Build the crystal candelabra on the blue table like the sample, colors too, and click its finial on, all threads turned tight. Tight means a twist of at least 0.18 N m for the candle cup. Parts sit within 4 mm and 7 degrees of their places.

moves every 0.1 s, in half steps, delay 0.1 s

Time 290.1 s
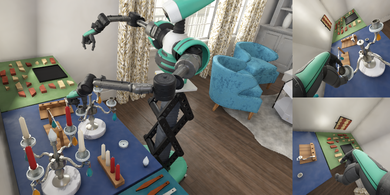C532 R414620585499600495404501529024t515520624i515574625m506544574r490541566l478540559e485580653 L428656466500600504582502443024t516481624i515427626m506456570r490459561l478460555e529601435

Lm500500502r500500502
Lr500499501
Lr499499501l500500501
Lt500498500i500503500
L502500501500502500500t500495500i500505500r500500501
L502502501500504500500i500505500
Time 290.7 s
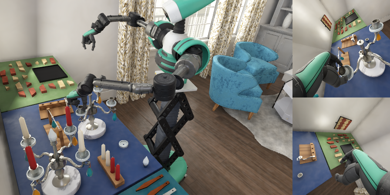C532 R414620585499600495404501529024t515520624i515574625m506544574r490541566l478540559e485580653 L428656466500600504582502443022t515479624i515427626m506457574r490460565l479461560e529601435

L502502501500506500500t500496500i500506500
Lt500496500i500506500
L500500500500504500500t500501500i500503500
L500500500500506500500t500489497i501512496m500500499r500500499l500500499
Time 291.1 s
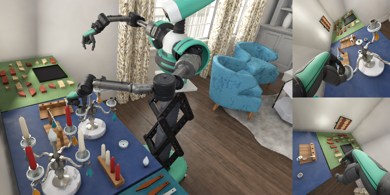C532 R414620585499600495404501529024t515520624i515574625m506544574r490541566l478540559e485580653 L429657466500600504580502440016t516475625i515433626m506457574r490460566l479461560e529602435

L500500500500514500500t502475492i504524491m500500497r500500497l500500497
L500500500502524501500t503464486i506532485l501500497
L500500500502530501500t502466486m500500497r500500497
L502500501499530502500t501466486i506533485m500500497r500500497l501499498
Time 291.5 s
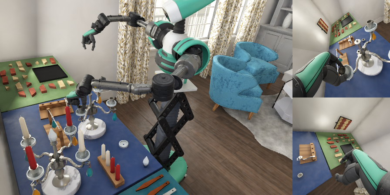C532 R414620585499600495404501529024t515520624i515574625m506544574r490541566l478540559e485580653 L428657466500600504574503433013t517474624i515435625m506457571r490460564l479461557e527603436

L502500501499530502500m500500497r500500497l500500498
L502500501500530500500t498467487m500500497r500500497l500500498
L502500501500524500500t497467486m500500497r500500497l500500498
L500500500500518500500
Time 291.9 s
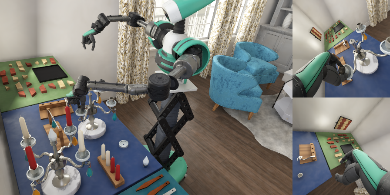C532 R414620585499600495404501529024t515520624i515574625m506544574r490541566l478540559e485580653 L429657466500600504559503420012t520473624i515435625m507456568r491460560l479461555e523604439

L500500500500512500500t496467486i506533484m500500497r500499498l500499498
L502500501500510500500
L502500501500510500500
L502500501500512500500t496467487i506534484m500499498r499499499l500499499
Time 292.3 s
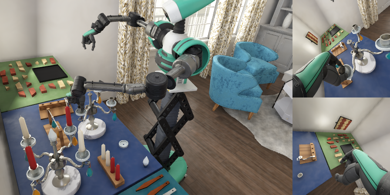C532 R414620585499600495404501529024t515520624i515574625m506544574r490541566l478540559e485580653 L429657466500600504551504414012t520472624i515435625m507456564r491460558l479460552e521604441

L500500500500518500500
L500500500499524502500
L500500500499524502500t494468487r500498499
L502500501500518500500
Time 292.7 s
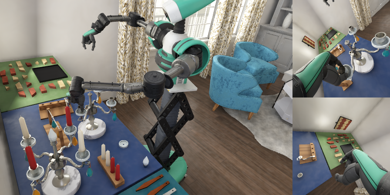C532 R414620585499600495404501529024t515520624i515574625m506544574r490541566l478540559e485580653 L429657466500600504542504409012t521472624i515435625m507455562r490459557l478459552e518605444

L503500499500512500500
L501500498500500500500
Lt492468487
hold
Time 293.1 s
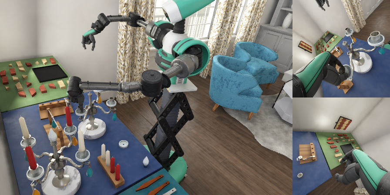C532 R414621585499600495404501529024t515520624i515574625m506544574r490541566l478540559e485580653 L429657466500600504535504406012t521472624i515435625m507455562r490457556l478459551e516605446

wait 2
Lt493472489i505530487
Lt496488497i502513496
Lt500501500i499500500
Lt500501500i499499500
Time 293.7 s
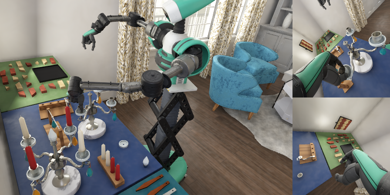C532 R414620585499600495404501529024t515520624i515574625m506544574r490541566l478540559e485580653 L429657466500600504536504407013t520472624i516434625m507455562r490457556l478459551e517605446

Lt499502500i500499500
Lt499502500i500498500
Lt499504500i500496500m500500501
Lt497506500i500494500m500501505r500502503l500501504
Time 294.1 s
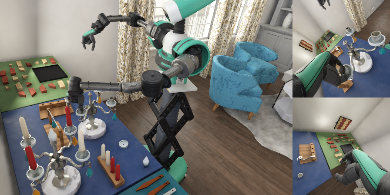C532 R414620585499600495404501529024t515520624i515574625m506544574r490541566l478540559e485580653 L429657466500600504536504407017t520476624i515431626m507455562r490457556l478459551e517605446

Lt496504500i500496500m500502507r500502506l500501503
Lm500501507r500502506l501502506
Lt497500500m500500506r500500502l501501504
Lm500499504r500500502l501501504
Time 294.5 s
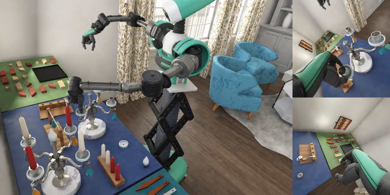C532 R414620585499600495404501529024t515520624i515574625m506544574r490541566l478540559e485580653 L429657466500600504536504407023t517480624i515427626m507457570r490460562l479461557e516605446

Lm500500502r500500502l500500502
Lm500500502
Lr500500502
Lr500500502
L500496500
L500486500
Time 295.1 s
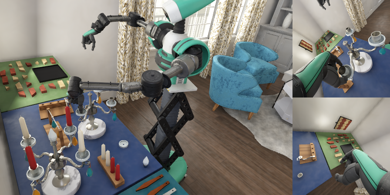C532 R414620585499600495404501529024t515520624i515574625m506544574r490541566l478540559e485580653 L429657466500600504536504407023t515480624i515426626m507457574r490460565l479461559e516605446

L500476500
L501470498
L501470498
L500472500
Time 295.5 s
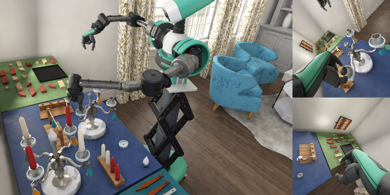C532 R414620585499600495404501529024t515520624i515574625m506544574r490541566l478540559e485580653 L429653466500600504536504407023t515480624i515426626m507457574r490460566l479461559e517603445

L505472498500498500500
L517470487503496499500
L535474472506494496500
L558486455508494496500
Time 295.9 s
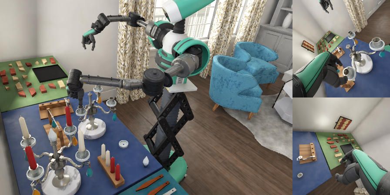C532 R414621585500600495404501529024t515520624i515574625m506544574r490541566l478540559e485580653 L430647465500600505537504407023t515480624i515426626m507457574r490460566l479461559e518601443

L578502442505496498500e575502444
L589512434500500500500e584500443
L587514439496504501500
L575514454495506502500
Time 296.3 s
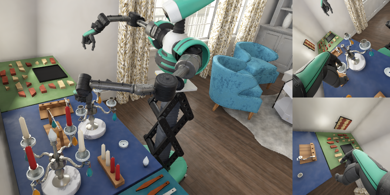C532 R414620585499600495404501529024t515520624i515574625m506544574r490541566l478540559e485580653 L444647454501600507539506408023t515480624i515426626m507457574r490460566l479461559e532601433

L552508472497506503500
L526504486497504501500
L508500496
hold
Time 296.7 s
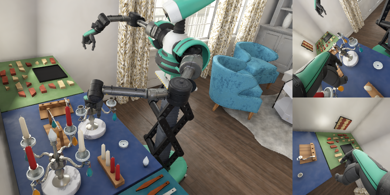C532 R415620585499600495404501529024t515520624i515574625m506544574r490541566l478540559e485580653 L455649447499600504536504407023t515480624i515426626m507457574r490460566l479461559e543602428

hold
hold
B503495507
B509485522
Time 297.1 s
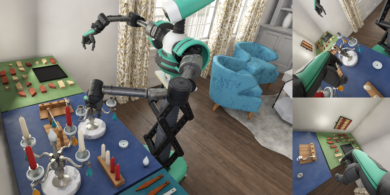C532 R414620585499600495404501529024t515520624i515574625m506544574r490541566l478540559e485580653 L455649447500600504536504407023t515480624i515426626m507457574r490460566l479461559e543602428

B517472540
B525461556
B530454566
B532451571
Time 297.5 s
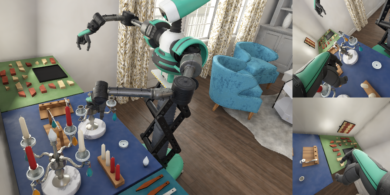C532 R405620578499600496402500520024t515520624i515574625m506544574r490541566l478540559e467580653 L458649444499600504545504411023t515480624i515426626m507457574r490460566l479461559e547602434

B531453568
B527459561
B521468548
B513480531
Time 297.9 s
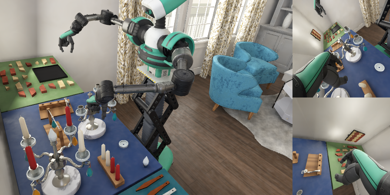C532 R382621565501600495400501501024t515520624i515574625m506544574r490541566l478540559e431580648 L459649443499600503561503421023t515480624i515426626m507457574r490460566l479461559e550602448

B506492513
hold
hold
hold
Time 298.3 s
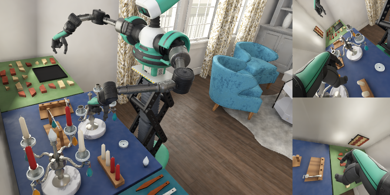C532 R377621558501600495400501495024t515520624i515574625m506544574r490541566l478540559e421580645 L461649441499600504565504424023t515480624i515426626m507457574r490460566l479461559e551602452

hold
hold
hold
hold
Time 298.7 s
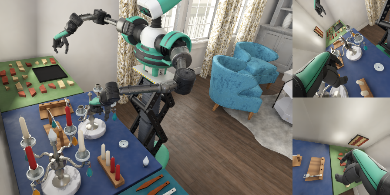C532 R378620558501600495400501495024t515520624i515574625m506544574r490541566l478540559e422580645 L462649441498600504565504424023t515480624i515426626m507457574r490460566l479461559e552602452

hold
L509514486503486499500t500499500i500502500
L513530470506470496500t500497500i500504500
L517550453510456491500t501489499i502512498m500500498r500500498l500500499
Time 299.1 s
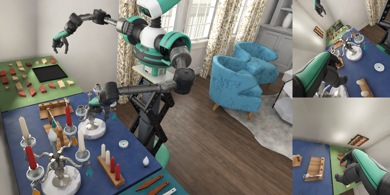C532 R378620558501600495400501495024t515520624i515574625m506544574r490541566l478540559e422580645 L462649441499600504567504426023t515480624i515427626m507457574r490460566l479461559e552602452

L519560445512448489500t500498500i500503499m499500500r500500501l501500500
L523568440514444490500t500502500i500497500r500500501
L525570441515442493500i499494501l500500501
L524574445517444493500
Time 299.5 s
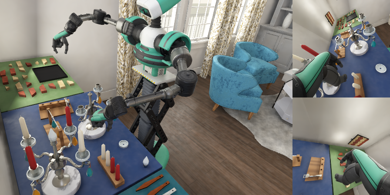C532 R378621558501600495400501495024t515520624i515574625m506544574r490541566l478540559e422580645 L466661431502599513588504453016t515475624i516432625m506457574r490460566l479461559e555605453

L522578450517444493500
L517580464517446493500
L512578477517450493500e504520506
L507564492515460495500
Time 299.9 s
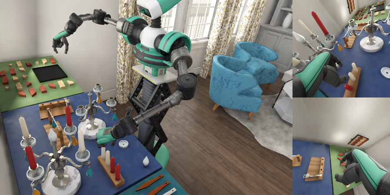C532 R378620558501600495400501495024t515520624i515574625m506544574r490541566l478540559e422580645 L470676421500597526599503490020t515478624i515429625m506457574r490460566l479461560e557610454

L504544501510472497500
L501522504504486499500
hold
hold
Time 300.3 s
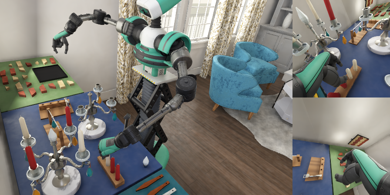C532 R378620558501600495400501495024t515520624i515574625m506544574r490541566l478540559e422580645 L471686421496594534599501511020t515478624i515429625m506457574r490460566l479461560e557613455

hold
hold
L498512506
L497526514
L496536518
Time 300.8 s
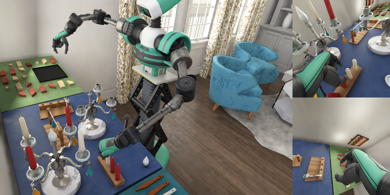C532 R378620558501600495400501495024t515520624i515574625m506544574r490541566l478540559e422580645 L470688421496594533599501511020t515478624i515429625m506457574r490460566l479461560e557613455

L497536514
L498532512
L500526511
L500518506
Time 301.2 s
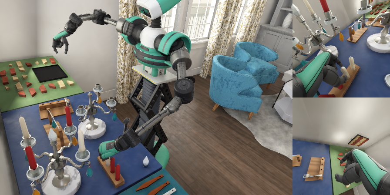C532 R378620558501600495400501495024t515520624i515574625m506544574r490541566l478540559e422580645 L470695424496594534599501511020t515478624i515429625m506457574r490460566l479461560e556616456

L501510504
L501506503
hold
L500500500
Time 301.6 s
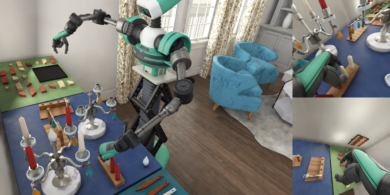C532 R378620558501600495400501495024t515520624i515574625m506544574r490541566l478540559e422580645 L470697425496594533599501511020t515478624i515429625m506457574r490460566l479461560e556618456

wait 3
Lt500497500i500503500
Lt500495500i500505500
Li500505500
Lt500496500i500505500
Lt500497500i500505500
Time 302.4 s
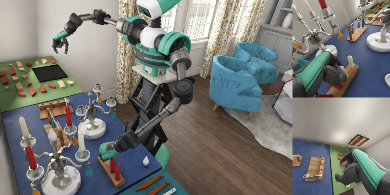C532 R378620558501600495400501495024t515520624i515574625m506544574r490541566l478540559e422580645 L470697425496594533599501511014t515474624i515433626m506457574r490460566l479461560e556618456

Lt500497500i500505500
Lt500497500i500506500
Lt499497500i500506500
Lt499500500i500502499
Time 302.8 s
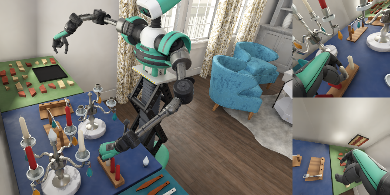C532 R378620558501600495400501495024t515520624i515574625m506544574r490541566l478540559e422580645 L470697425496594533599501511008t515470624i516438626m506457574r490460566l479461560e556618456

Lt500495499i501506498m500500499r500500499l500500499
Lt501490497i501510496m501500497r500500497l501500497
Lt502486496i502512496
L500498500m500500497r500500497l501500497
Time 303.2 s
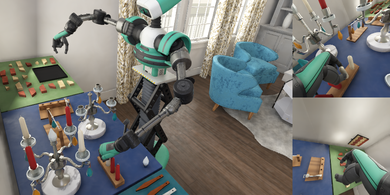C532 R378620558501600495400501495024t515520624i515574625m506544574r490541566l478540559e422580645 L470697425496594533599501511007t515470624i516441625m506457573r490460565l479461559e556618456

L500490500i502512496m500500497r500500497
L500482500m500500497r500500497l500500498
L500478500m500500497r500500497l500500498
L500478500
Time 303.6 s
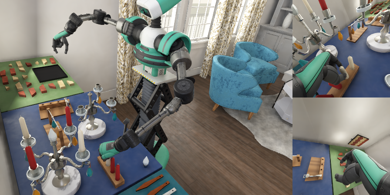C532 R378620558501600495400501495024t515520624i515574625m506544574r490541566l478540559e422580645 L470695425496594533599501511006t515469624i516441625m507456569r490460561l479461555e556617456

L500476500m500500497r500499497l500499498
L500474500
L504464506503504499500m500500497l500499498
L509452510505510498500m500500497r499499498
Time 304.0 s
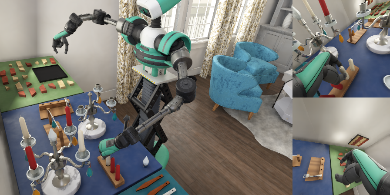C532 R378620558501600495400501495024t515520624i515574625m506544574r490541566l478540559e422580645 L470691425496594533599501511006t515469624i516441625m507456566r491459558l479460553e558615456

L517432523510516495500e514464490
L523414536515520495500m500499499r499499499l500499499
L530402549515524495500
L533398558514524496500
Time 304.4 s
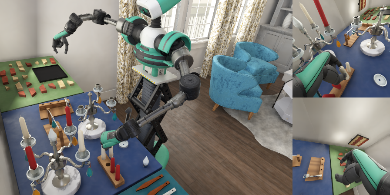C532 R378620558501600495400501495024t515520624i515574625m506544574r490541566l478540559e422580645 L473678429501592539600498502006t515469624i516441625m507456563r490458556l478459551e562609454

L530396566513524498500
L528398571511522498500
L521400578509522499500
L516404582506520502500
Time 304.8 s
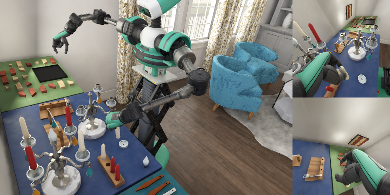C532 R378620558501600495400501495024t515520624i515574625m506544574r490541566l478540559e422580645 L479658442510589545599497486006t515469624i516441625m507455563r490458556l478458551e570602454

L507408589502518505500
L498416597500518506500
L485426603497516508500
L471436606495514509500
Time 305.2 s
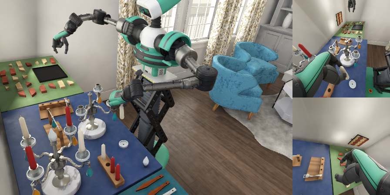C532 R378620558501600495400501495024t515520624i515574625m506544574r490541566l478540559e422580645 L481640459513589544596499473006t515469624i516441625m507455563r490458556l478458551e577597456

L458452608490512509500e477492492
L451468604490512511500
L452484587490510509500
L458494566491508507500
